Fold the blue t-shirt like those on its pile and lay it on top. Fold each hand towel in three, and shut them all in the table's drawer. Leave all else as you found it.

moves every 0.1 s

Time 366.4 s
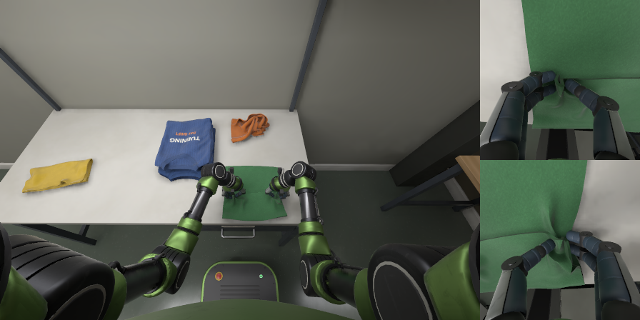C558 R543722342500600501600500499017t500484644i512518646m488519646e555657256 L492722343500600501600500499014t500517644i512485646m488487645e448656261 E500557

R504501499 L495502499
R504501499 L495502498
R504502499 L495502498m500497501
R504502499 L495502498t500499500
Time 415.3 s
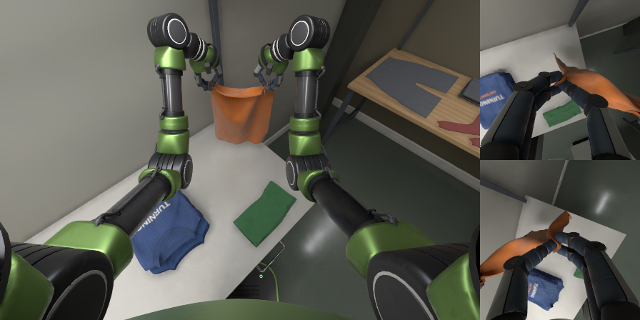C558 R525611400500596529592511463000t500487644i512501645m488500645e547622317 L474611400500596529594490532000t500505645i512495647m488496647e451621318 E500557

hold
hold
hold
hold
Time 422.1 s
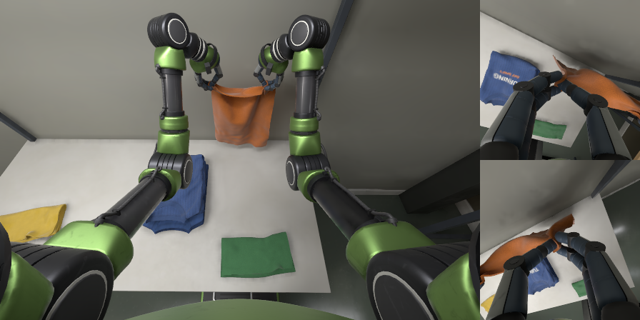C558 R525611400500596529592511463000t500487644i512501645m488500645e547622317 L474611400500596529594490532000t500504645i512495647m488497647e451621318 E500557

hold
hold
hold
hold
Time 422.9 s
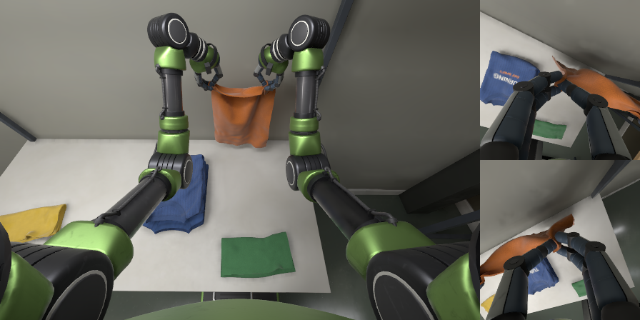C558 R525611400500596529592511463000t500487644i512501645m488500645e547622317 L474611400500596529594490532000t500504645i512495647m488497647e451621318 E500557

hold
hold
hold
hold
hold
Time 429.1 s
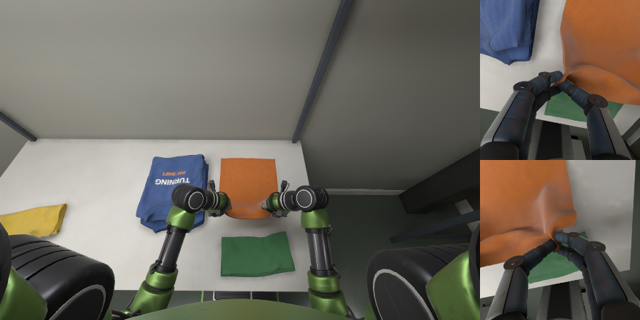C557 R533689312500600508598502478000t500487644i512501645m488500645e556654220 L480689313500600508598498520000t500505645i512495647m488497647e437655225 E500557

R500507519491501500500 L500507519491499500500
R500510525489501500500 L500510525488499501500
R500511529487501500500 L500511529487498501500
R501512530486502500500 L500511530486498500500
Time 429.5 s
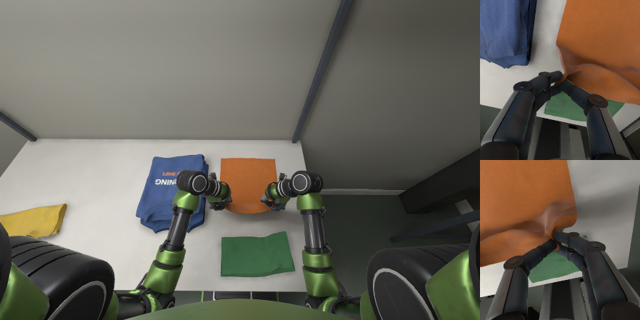C558 R533693320500600494597499477000t500487644i512501645m488500645e555656233 L480693321500600494598502521000t500505645i512495647m488497646e441657237 E500557

R501511529484502500500 L500511529485498500500
R500511528483502499500 L500511528483498500500
R500510528483502499500 L500511527483498501500
R500511527483502499500 L500511527483498501500
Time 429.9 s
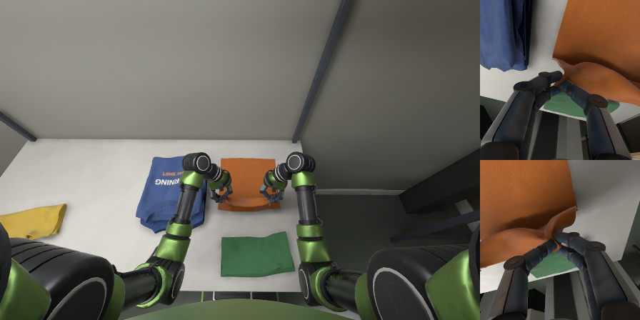C558 R533697329500597475597493475000t500487644i512501645m488500645e554657252 L480697330500597475597506523000t500505645i512495647m488497646e446657254 E500557

R500511525483503500500 L500512526483498501500
R500512523483502500500 L500512523482498501500
R500513521483502499500 L500513521482498501500
R500514519483502499500 L500513519483498501500
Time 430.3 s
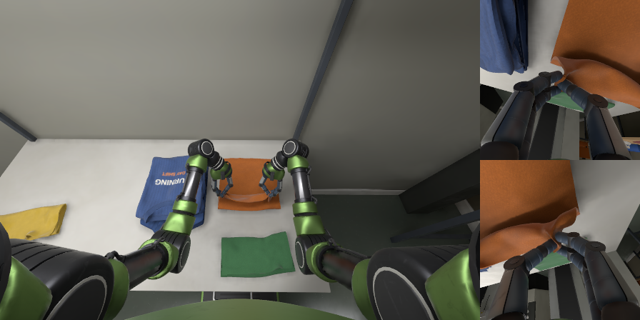C558 R533700336500590457596489475000t500487644i512501645m488500645e553654269 L480701337499590457597512523000t500505645i512495647m488497646e448653271 E500557

R500515518483502499500 L500515518483498501500
R500516518483502499500 L500516517483498501500
R500519518483502499500 L500519518483498501500
R500521518484502499500 L500521518484498501500
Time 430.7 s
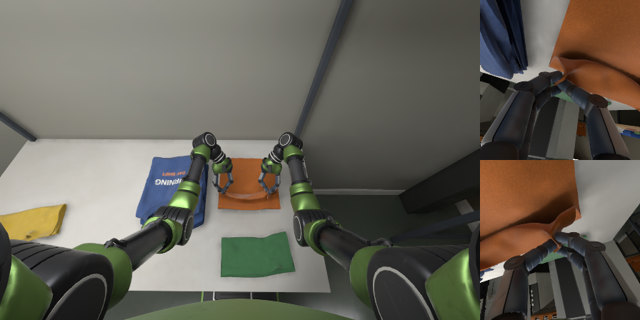C558 R533707343499578437595481476000t500487644i512501645m488500645e553648285 L480707343499578437596519522000t500505645i512495647m488497646e450647288 E500557

R500519515486501499500 L500520515486499501500
R500515510489501499500 L500515510489499501500
R500509504 L500508504
R500503500498500500500 L499503500
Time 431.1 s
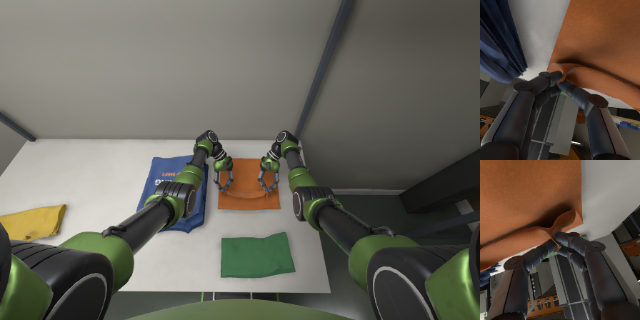C558 R534712345499569428595478477000t500487644i512501645m488500645e553639300 L480712346499569428595522520000t500505645i512495647m488497646e452637302 E500557

hold
hold
hold
R500500499
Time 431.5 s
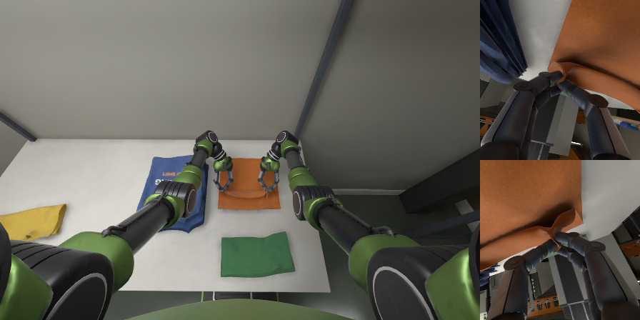C558 R534712346499570428595478477000t500487644i512501645m488500645e553638301 L480712347499570428595522521000t500505645i512495647m488497646e452637304 E500557

hold
hold
R501499502502500500500 L500499502502500500500
R501500505504500500500 L499500505504500500500
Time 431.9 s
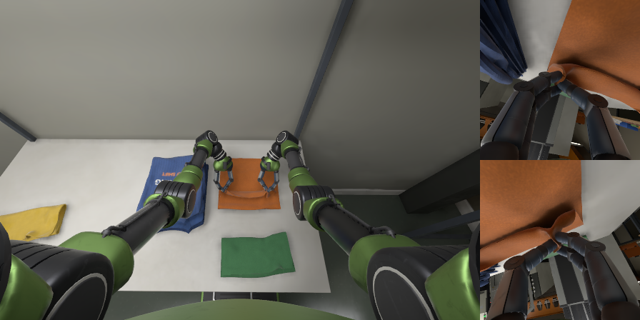C558 R534712346499570429595478477000t500487644i512501645m488500645e553638301 L480712347499570429595522521000t500505645i512495647m488497646e452636303 E500557

R502500508506500500500 L498500508506500500500
R502501510507500500500 L498501509507500500500
R502501510508500500500 L498501509507500500500
R501501509507500500500 L498501509507500500500
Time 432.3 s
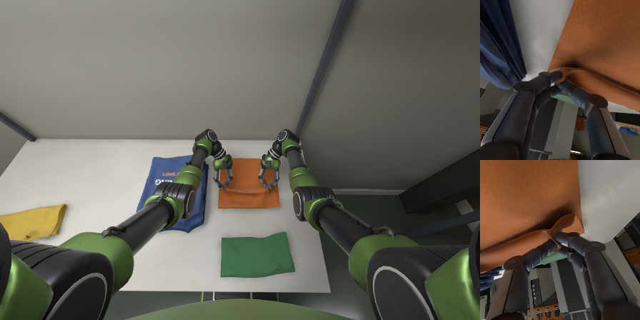C558 R534713350499575434595480476000t500487644i512501645m488500645e553639300 L480713350499575434595520522000t500505645i512495647m488497646e452637302 E500557

R501500505 L498500506
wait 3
Ri500482490m500481489 Lm500521488
Rt500516492i500492495m500492494 L500499499t500484489i500513492m500511493
R500499499t500497499i500512500m500513500 Lt500507498i500492498m500490499
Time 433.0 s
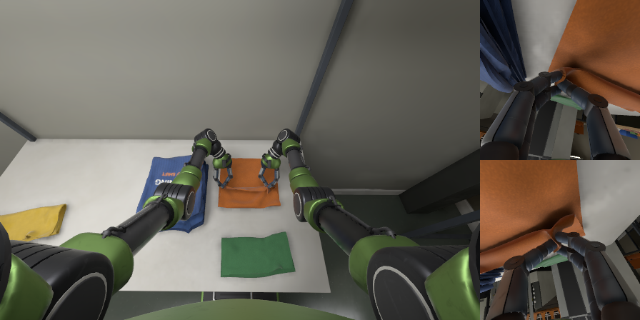C558 R535713351499577437595481475000t500487644i512502645m488500645e553639300 L479713352499578437595520523000t500505645i512495647m488497646e452638302 E500557

Rt500484501i500526501m500525501 Lt500522501i500479500m500475501
Rt500480502i500526501m500525501 Lt500523502i500476500m500475501
Ri500520501m500521501 Lt500521502i500481501m500480501
Rt500494501i500508501m500510501 Lt500510500i500491500m500492500
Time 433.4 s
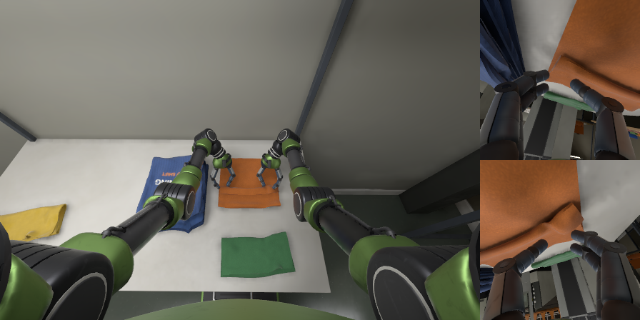C558 R535713352499577437595481475039t500470645i512527646m488526646e553639300 L479713352499578437595520523037t500527646i512473647m488473646e452637302 E500557

Rm500504500 Lt500504500i500497500
hold
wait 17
R501499497504499499500 L500499497503501500500
R502498494507499499500 L500497494507502501500
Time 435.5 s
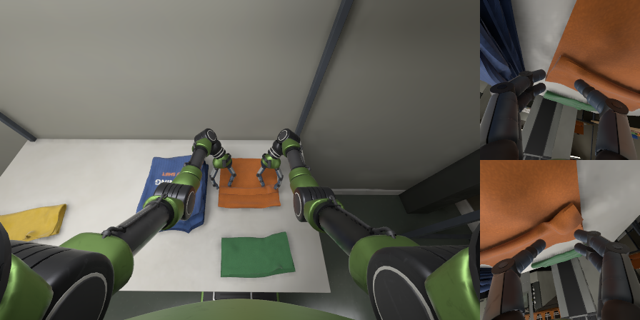C558 R535713351499578437595481475044t500469646i512530647m488530646e553639299 L479713352499578437595519523044t500531646i512470647m488471646e452638302 E500557

R503496489512498498500 L501496489512503502500
R504494486516497498500 L501494486516503502500
R505493484518496497500 L501494484518504502500
R506493484519495497500 L501494484519504502500
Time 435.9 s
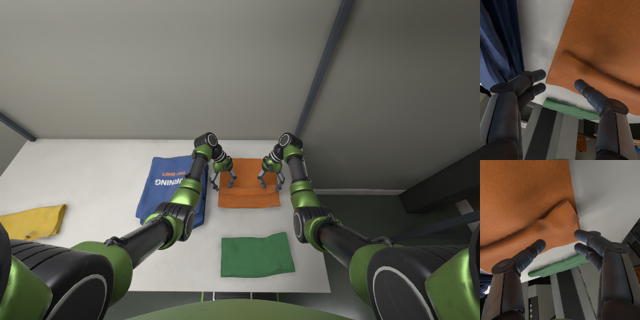C558 R536712348503587451595483475044t500469646i512530647m488530646e553648285 L479712349495587451596518523044t500531646i512470647m488471646e451647288 E500557

R506494485519495497500 L501494484519505502500
R506495485518495497500 L501494485519504503500
R506495485518496497500 L501495485519505503500
R506496485519496497500 L501496485519504503500
